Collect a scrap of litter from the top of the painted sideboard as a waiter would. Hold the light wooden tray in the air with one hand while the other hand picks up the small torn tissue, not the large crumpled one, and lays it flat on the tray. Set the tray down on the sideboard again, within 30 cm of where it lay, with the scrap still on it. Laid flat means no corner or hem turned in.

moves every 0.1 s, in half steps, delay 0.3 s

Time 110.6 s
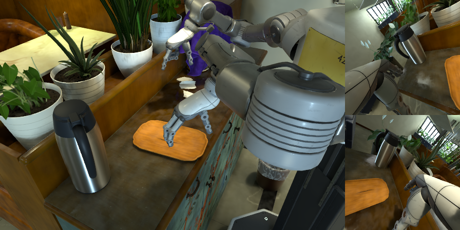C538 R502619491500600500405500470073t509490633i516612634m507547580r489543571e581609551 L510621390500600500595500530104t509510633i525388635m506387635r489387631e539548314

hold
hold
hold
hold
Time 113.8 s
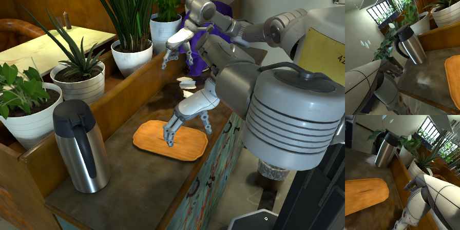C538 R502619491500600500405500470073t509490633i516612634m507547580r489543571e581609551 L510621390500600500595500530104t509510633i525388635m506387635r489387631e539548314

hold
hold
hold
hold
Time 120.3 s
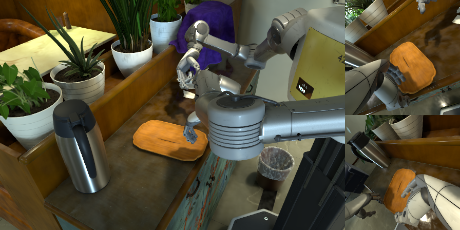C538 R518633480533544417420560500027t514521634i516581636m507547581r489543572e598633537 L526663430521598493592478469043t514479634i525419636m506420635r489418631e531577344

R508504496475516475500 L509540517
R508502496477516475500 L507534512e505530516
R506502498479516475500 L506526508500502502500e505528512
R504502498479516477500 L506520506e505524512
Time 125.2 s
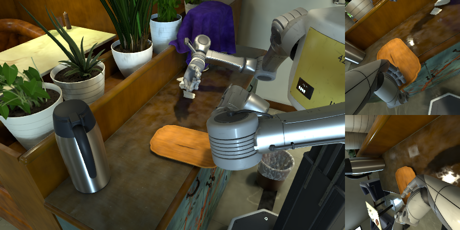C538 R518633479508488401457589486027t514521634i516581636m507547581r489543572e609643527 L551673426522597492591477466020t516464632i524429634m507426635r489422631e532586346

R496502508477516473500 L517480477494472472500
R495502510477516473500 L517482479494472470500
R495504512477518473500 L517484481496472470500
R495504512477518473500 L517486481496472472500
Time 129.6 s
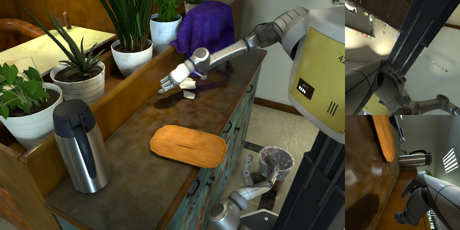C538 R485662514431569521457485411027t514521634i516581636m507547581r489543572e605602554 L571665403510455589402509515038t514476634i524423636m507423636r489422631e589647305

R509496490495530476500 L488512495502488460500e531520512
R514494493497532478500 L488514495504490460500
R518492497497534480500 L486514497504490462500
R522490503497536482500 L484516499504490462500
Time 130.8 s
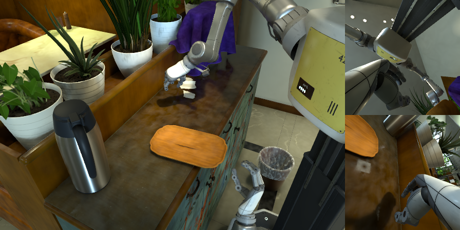C538 R498660519488591540406502467027t514521634i516581636m507547581r489543572e564545549 L556676403456464582441580504038t514476634i524423636m507423636r489422631e607659315

R538498542488536493500 L461526514508494460500
R540502542486536493500 L459528520508494460500e502510530
R540502542486536491500 L457524522506494464500e496506532
R540504538486538491500 L458514530503496476500e488506535
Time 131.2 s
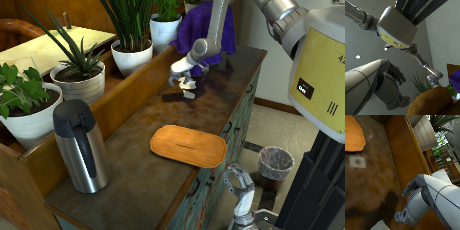C538 R506660527502594534400505493027t514521634i516581636m507547581r489543572e558534542 L547682405444473578465593507038t514476634i524423636m507423636r489422631e609662321

R538504536486536493500 L462506536
R538506534488534493500 L470500536
R534506530488528493500 L476498531
R529504522490522493500 L483498521
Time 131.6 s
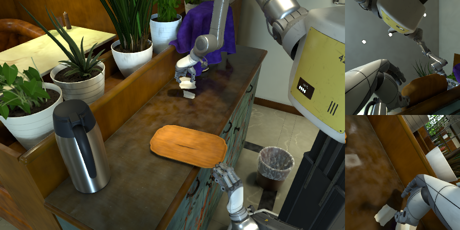C538 R514661535515597521402511519027t514521634i516581636m507547581r489543572e558529540 L538686411438481576481598510038t514476634i524423636m507423636r489422631e607663329

R521502513494516496500 L489498513
R514500505498510498500
hold
L502498498
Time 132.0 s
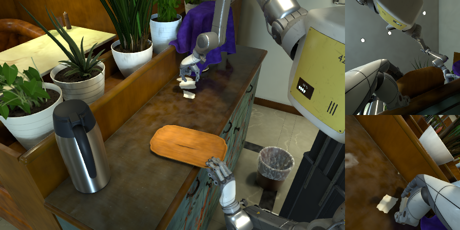C538 R520663539521597511407516534027t514521634i516581636m507547581r489543572e559528540 L533686416438481576481598509038t514476634i524423636m507423636r489422631e603663335

R502496500
Lt500498500i500502500m500503500r500502500
Lt501495500i500505500m500506500r500505500
Li500506500r500505500
Lt501496500i500506500m500506500r500505500
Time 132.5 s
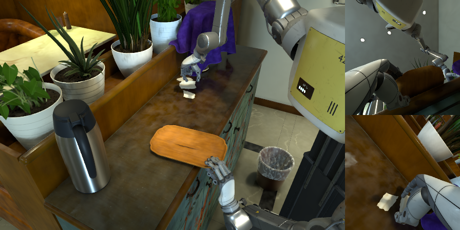C538 R520663540522597511408517536027t514521634i516581636m507547581r489543572e559528539 L533686416438481576481598509037t514476634i524423636m507423636r489422631e603663335

Lt501496500i500506500m500506500r500505500
Li500506500m500506500r500505500
Lt501496501i500506500m500506500r500505500
Lt501496500i500506499m500506499r500505500
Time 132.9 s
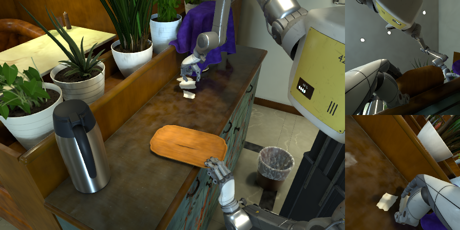C538 R520663540522597511408517536027t514521634i516581636m507547581r489543572e559528539 L533686416438481576481598509025t515471634i524430636m507430636r489428631e603663335

Lt501496500i500506500m500506500r500505500
Lt501494500i500501500m500506500r500500499
Lm500505500r500499499
Lt501495500i500499499m500505499r500498500
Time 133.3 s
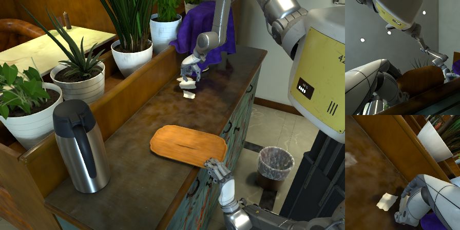C538 R520663540522597511408517536027t514521634i516581636m507547581r489543572e559528539 L533685416438481576481598509013t516466634i525436636m507438635r489433632e603663335

Lt500499499i500503499m500501499
Lt502484494i499512496m499506497r500502499
Lt504468485i497520492m499511494r500505498
Lt505459477i496524489m499514492r500506498
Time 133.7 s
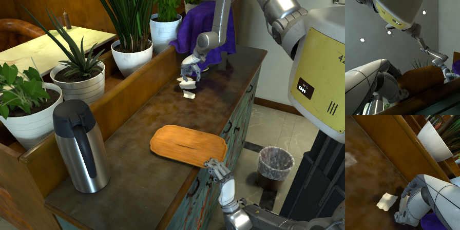C538 R520663540522597511408517536027t514521634i516581636m507547581r489543572e559528540 L533685416438481576482598509007t516462635i525436635m507442636r489432632e603663335

L504494498t505459478i497520491
L504478498t505460478i497518492m498513493
R504498498 L502460498t505460478
L494446498t505460478i501519492r500504499
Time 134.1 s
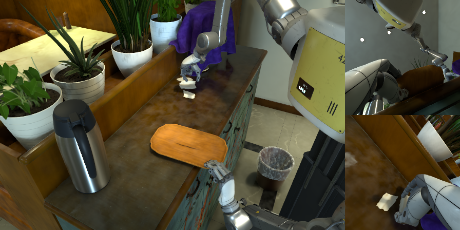C538 R520663540522597511408517536027t514521634i516581636m507547581r489543572e559528539 L533686416438482576482598509001t517460634i523442634m508443635r489434631e604663334

L486442497t505460478i503520491
L480444495t504460478i500520491
L478450495t504460478i496517492e481490481
L480460495t504460478
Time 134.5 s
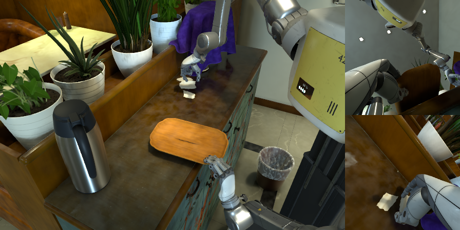C538 R520663540522597511408517536027t514521634i516581636m507547581r489543572e559528540 L531676416438483576482598508001t517460634i525442634m505444635r489436631e605662327

L486468497t504460478r500504499
L494482498t504460478i501520491r500502500
Lt504460478m500513493
Lt503460478r500503499
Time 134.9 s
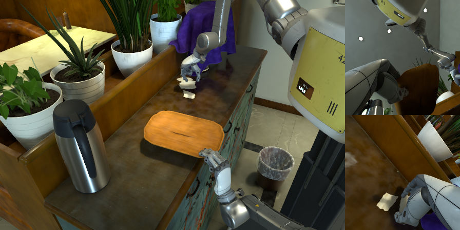C538 R520663540522597511408517536027t514521634i516581636m507547581r489543572e559528540 L527668416438482576482598508000t517459633i519441634m505444635r489438630e603661323

Lt503460478i499518491
R502500498 Lt503460478r500504499
R502520498 L502496498t503460478
R504542500 L502496498498500504500t502461478
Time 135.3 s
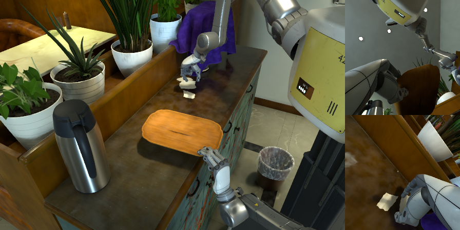C538 R520663540522597511408517536027t514521634i516581636m507547581r489543572e559528540 L526668416438482576482598508000t517460633i523441634m502445634r488439631e602661323

R504558500 L502496500496500504500t502461478
R504562500 L504494500496500504500t502461478m503513492r501504499
R504550500 L504494498496500504500t501461478
R504534496 L504494496496500504500t501461479m501513493
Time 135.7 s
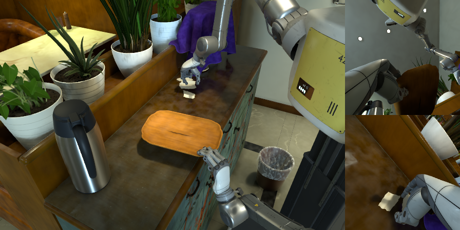C538 R520671540522597511408517536027t514521634i516581636m507547581r489543572e562537546 L526668416438483577481598506000t517459633i522441634m502445634r488439631e602660322

R502522496 L502496496496500502500t501461478i499518492m497512493r500506498
R502516496 L502496498496500502500t501461479m499513493
R502508498 L502496498t501461478m502513492
Lt500461479m498512493
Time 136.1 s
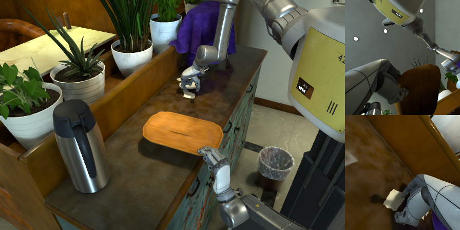C538 R520680540522597511408517536027t514521634i516581636m507547581r489543572e567550552 L526667416438487577481598502000t517459633i522441634m503444635r488439631e602660320

Lt500460479i499516493r500506497
Lt500461478i499517492
R506498496498498500500 Lt500460478m500513493
R515498485496496500500 Lt500460478i500518492r500504498
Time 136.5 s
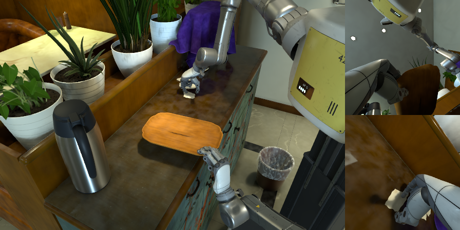C538 R520681540522597511408517536027t514521634i516580636m507547581r489543572e568551552 L526667416438488578481598500001t517460633i522441634m505444635r488440631e602659319

R528498469492492502500 Lt500461479i502521491
R539498454488490501500i500500499 Lt499461478r500501500
R545498446486486501500 Lt499461478i500519491
R545498442484486501500 Lt499461478i501520491m503512493
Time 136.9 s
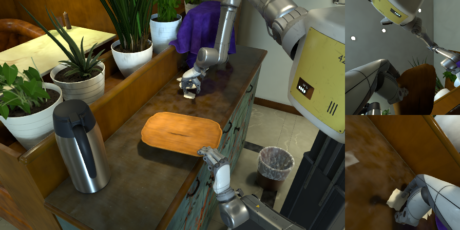C538 R522681537521597509407517532027t514521634i516581636m507547581r489543572e567550552 L526667416438488578481598500000t517459633i521441634m503445634r488442630e602659319

R547498442484486501500 Lt498461479r501503499
R547498442484486501500 Lt498461479
R547498442484486501500i500500501 Lt498461479m499511494
R547498442484486501500 Lt498461479r500504498
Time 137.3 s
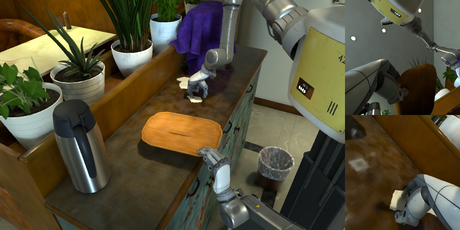C538 R531681525519598501404518521027t514521634i516581635m507547581r489543572e568549552 L526667416438488578481598500000t517459633i519442634m507445634r488441631e602659319

R547500442484486501500 Lt497461479
R545500440484486501500 Lt497461479i502519491
R545500442484486501500 Lt497461479
R543500444484486501500 Lt497461478i501518491m499512493
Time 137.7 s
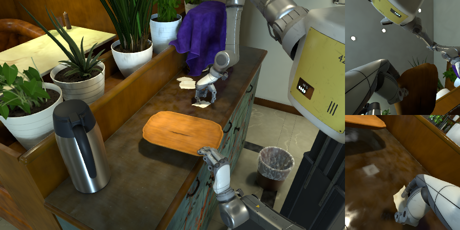C538 R540681513518598493402518509027t514521634i516581636m507547581r489543572e569551553 L526667416438488578481598500000t517460633i519442634m507445634r489441631e602659319

R541500448484486501500 Lt497461479i499514494
R532500458488488501500 Lt497460478i498512495
R524500469492492502500 Lt497460478i497509496m497511494r500507497
R513500483494496500500 Lt497460479i497510496
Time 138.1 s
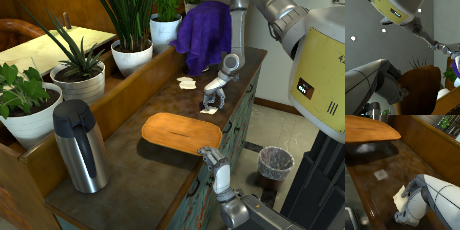C538 R548681501518597484402517497027t514521634i516581636m507547581r489543572e573555555 L526667416438488578481598500001t517461633i526443634m509445634r489439632e602659319

Lt497460479i497512495
Lt497460478i497514494
Ri500500499 Lt497460478
R504496498 Lt497460478r500507497
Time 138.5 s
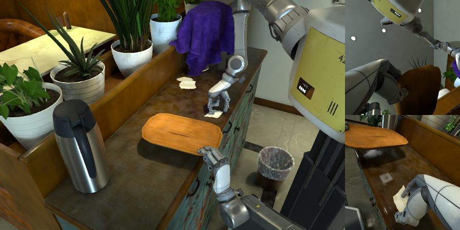C538 R551681497518596480402517493027t514521634i516581636m507547581r489543572e575557556 L526667416438488578481598500001t517460633i525441634m509444635r489439631e602659319

R502484498500500502500 Lt497460479i498515494m497512493
R500474498502498504500 Lt497460479
R496480498504492508500i500500501 Lt497461479i498514494
R492494498505486514500 Lt497461479
